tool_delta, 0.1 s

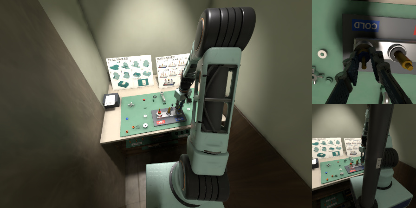R 174 615 496, 0 100 0, -86 0 -50, 23. Base. Camera 713, 0 75 66, 100 0 0

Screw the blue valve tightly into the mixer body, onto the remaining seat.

R499499500500500555489
